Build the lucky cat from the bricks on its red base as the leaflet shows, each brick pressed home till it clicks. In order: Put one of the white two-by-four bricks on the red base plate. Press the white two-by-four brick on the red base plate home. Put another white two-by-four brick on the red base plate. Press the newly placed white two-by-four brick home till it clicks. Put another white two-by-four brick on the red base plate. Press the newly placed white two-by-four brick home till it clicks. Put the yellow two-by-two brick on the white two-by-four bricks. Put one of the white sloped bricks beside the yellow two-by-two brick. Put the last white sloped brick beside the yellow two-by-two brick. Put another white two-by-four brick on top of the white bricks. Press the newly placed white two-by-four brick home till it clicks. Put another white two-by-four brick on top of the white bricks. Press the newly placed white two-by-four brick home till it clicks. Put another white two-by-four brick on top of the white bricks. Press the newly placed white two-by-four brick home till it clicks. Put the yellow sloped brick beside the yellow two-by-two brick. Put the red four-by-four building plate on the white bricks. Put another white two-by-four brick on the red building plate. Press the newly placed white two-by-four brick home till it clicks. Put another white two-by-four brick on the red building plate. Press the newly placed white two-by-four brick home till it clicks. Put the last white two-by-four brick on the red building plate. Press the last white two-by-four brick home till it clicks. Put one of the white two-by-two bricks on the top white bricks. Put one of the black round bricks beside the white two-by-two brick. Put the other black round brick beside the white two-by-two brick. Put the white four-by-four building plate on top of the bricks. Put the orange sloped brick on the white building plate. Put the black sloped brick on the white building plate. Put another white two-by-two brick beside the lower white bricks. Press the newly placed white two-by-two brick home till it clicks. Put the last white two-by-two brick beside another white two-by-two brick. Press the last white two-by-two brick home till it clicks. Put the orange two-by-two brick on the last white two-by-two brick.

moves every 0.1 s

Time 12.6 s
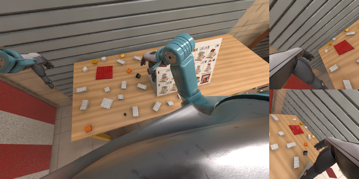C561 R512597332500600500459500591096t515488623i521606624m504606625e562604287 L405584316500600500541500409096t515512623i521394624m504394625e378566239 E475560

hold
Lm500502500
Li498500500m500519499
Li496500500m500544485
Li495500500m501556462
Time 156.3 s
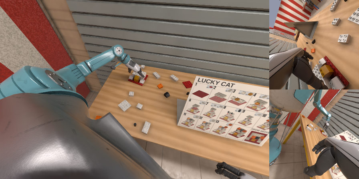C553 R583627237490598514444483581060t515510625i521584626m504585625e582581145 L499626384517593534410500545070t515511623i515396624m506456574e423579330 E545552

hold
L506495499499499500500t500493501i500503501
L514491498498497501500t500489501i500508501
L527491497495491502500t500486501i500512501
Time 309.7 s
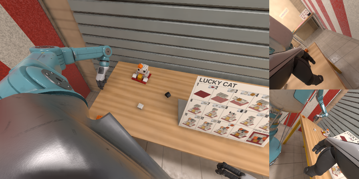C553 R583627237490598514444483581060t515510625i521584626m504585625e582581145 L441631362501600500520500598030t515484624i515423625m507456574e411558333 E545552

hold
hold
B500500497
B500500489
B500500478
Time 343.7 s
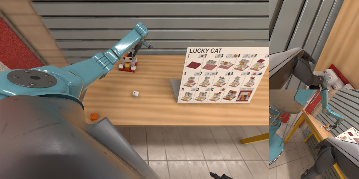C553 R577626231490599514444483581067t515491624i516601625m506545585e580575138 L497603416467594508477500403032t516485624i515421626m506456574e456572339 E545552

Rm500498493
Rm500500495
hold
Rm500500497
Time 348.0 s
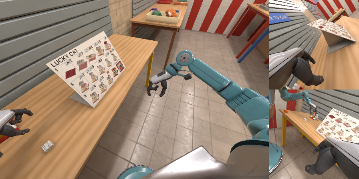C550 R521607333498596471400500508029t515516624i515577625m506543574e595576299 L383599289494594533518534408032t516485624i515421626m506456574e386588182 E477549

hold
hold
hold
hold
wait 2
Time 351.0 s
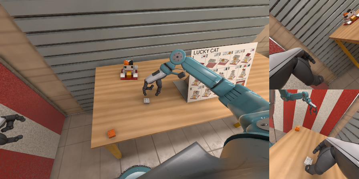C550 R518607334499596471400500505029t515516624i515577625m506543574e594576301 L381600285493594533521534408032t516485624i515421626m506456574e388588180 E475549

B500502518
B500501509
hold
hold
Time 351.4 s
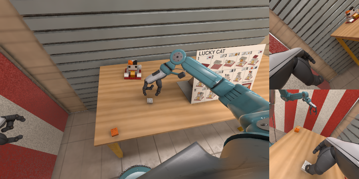C550 R518607334499596471400500505029t515516624i515577625m506543574e593576302 L381599285492594533521534408032t516485624i515421626m506456574e388588179 E475549

hold
hold
hold
R501510499
R502520498
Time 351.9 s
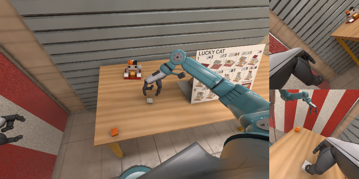C550 R518608334499596471400500505029t515516624i515577625m506543574e593577302 L381599285492594533521534408032t516485624i515421626m506456574e388588179 E475549

R501527498
R500528499
R500525500
R500519500
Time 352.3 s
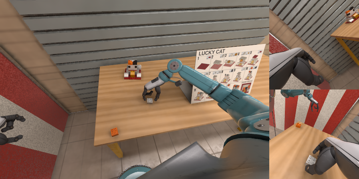C550 R518620333498596470400500505029t515516624i515577625m506543574e593580299 L381599285492594533521534408032t516485624i515421626m506456574e388588179 E475549

R500511500
hold
hold
hold
Rt500506500i500495500
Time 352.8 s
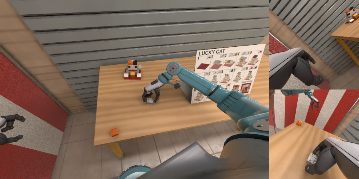C550 R518622333498596471400500505029t515516624i515577625m506543574e592581299 L381599285492594533521534408032t516485624i515421626m506456574e388588179 E475549

Rt500511500i500489500
Rt500512500i500488500
Rt500511500i500488500
Rt500502500i500497500
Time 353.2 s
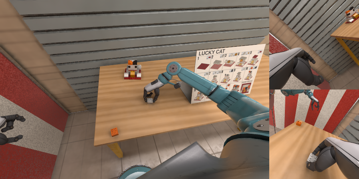C550 R518622333498596471400500505015t515525625i515568626m506543574e592581299 L381599285492594533521534408032t516485624i515421626m506456574e388588179 E475549

Rt501503499i501496499
Rt501507497i502492497m500500497
Rt501508497i502491497
R500495501t500511498i501489498m500500497
R500486503m500500497
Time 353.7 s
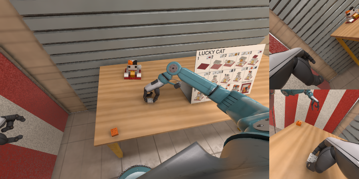C550 R518622333499596471400500505015t515525624i516567625m506543571e592581299 L381599285492594533521534408032t516485624i515421626m506456574e388588179 E475549

R498478515500505500500m500500497
R495475532500516500500t501510498i501490497m500500497
R493476546500526500500
R492478552500533500500m500500497
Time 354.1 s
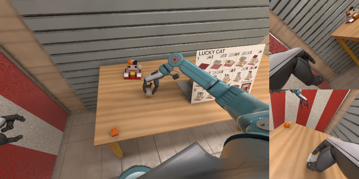C550 R516612345493596471403500525015t515525624i515567626m506543568e590578303 L381599285492594533521534408032t516485624i515421626m506456574e388588179 E475549

R492480554500537500500
R492481554501538500500
R492482553501539500500m500501497
R492484553501539500500
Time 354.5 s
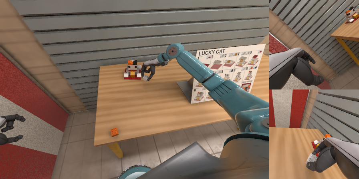C550 R513604368479595479431501572015t515525624i515567625m506544565e584576309 L381599285492594533521534408032t516485624i515421626m506456574e388588179 E475549

R491485553501539500500
R491486553502538500500
R491488552502536500500
R491491550501533500500
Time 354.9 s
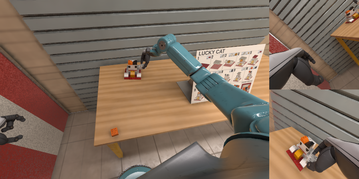C550 R509598391471595493478501598015t515525625i515567625m506544563e571574316 L381599285492594533521534408032t516485624i515421626m506456574e388588179 E475549

R492497541501525499500
R495505526501513499500
R498507513501505499500
R500505505
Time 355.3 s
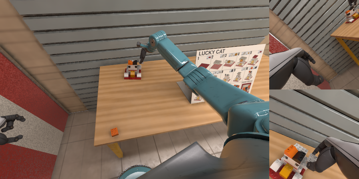C550 R507598404471596500502501600015t515525625i515567625m506544563e560570320 L381599285492594533521534408032t516485624i515421626m506456574e388588179 E475549

hold
R500501500501500500500
hold
hold
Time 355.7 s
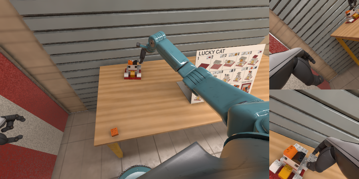C550 R507599404471596501502500600015t515525625i515567625m506544563e560571320 L381599285492594533521534408032t516485624i515421626m506456574e388588179 E475549

hold
R496503499500501500500
R492506499
R493508500
R497509501
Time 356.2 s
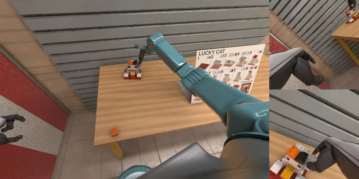C550 R504601404471596501503500600015t515525625i515567625m506544563e558571320 L381600285492594533521534408032t516485624i515421626m506456574e388588179 E475549

R498510500
R497510500
R498508500
R499506500
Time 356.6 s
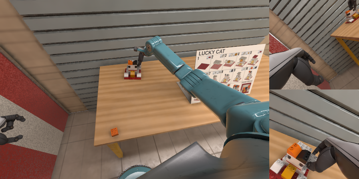C550 R503605404471596501503500600015t515525625i515567625m506544563e557573319 L381599285492594533521534408032t516485624i515421626m506456574e388588179 E475549

R499503501
hold
R499500499
R500500497
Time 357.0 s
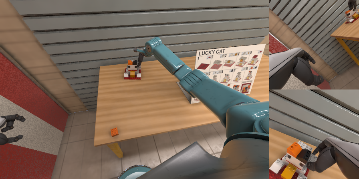C550 R503606404471596501503500600015t515525624i515567625m506544563e557573319 L381599285492594533521534408032t516485624i515421626m506456574e388588179 E475549

R500500499
R500500502
R500500502
hold
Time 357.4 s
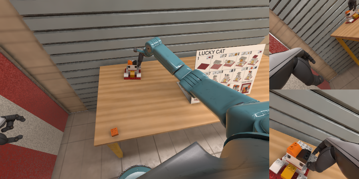C550 R503606404471596501503500600016t515525624i515567625m506544563e557573319 L381599285492594533521534408032t516485624i515421626m506456574e388588179 E475549

hold
hold
R500501500t501513497i501488497
R500503500t502521494i503480494m500500501
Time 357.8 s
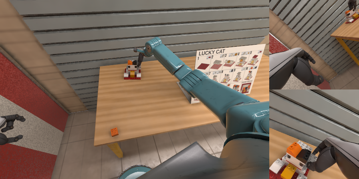C550 R503606404471596501503500600015t515525624i515567625m506544563e557573319 L381599285492594533521534408032t516485624i515421626m506456574e388588179 E475549

R500506499t503526492i504476492
R501508499m500501500
R501511499i504475491
R501513498
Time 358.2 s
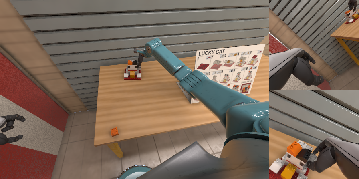C550 R503607405470595502503499600015t516526624i515566625m506545563e557574319 L381599285492594533521534408032t516485624i515421626m506456574e388588179 E475549

R501513498
hold
R501507499
R500504500
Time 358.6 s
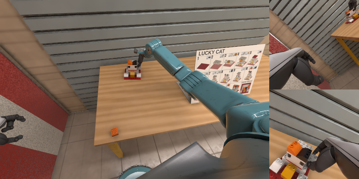C550 R503607404470595502503499600015t516526624i515567625m506545563e557574319 L381600285492594533521534408032t516485624i515421626m506456574e388588179 E475549

R500504500
hold
hold
R500502500t501521494i504479494
R500499500t500517495i503482495
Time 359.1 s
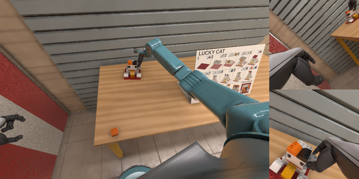C550 R503607404471596501503500600015t516526624i516567626m506545563e557574319 L381599285492594533521534408032t516485624i515421626m506456574e388588179 E475549

R500498500t500515496i502484496
R500498500t499514497i501485496
Rt500512497i502486496
Ri502487497
Rt501511497i502488497
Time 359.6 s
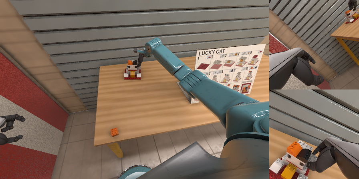C550 R503606404471596501503500600016t515526624i515567626m506545563e557574319 L381599285492594533521534408032t516485624i515421626m506456574e388588179 E475549

hold
R500499500i502489497
hold
R500498500t500510498
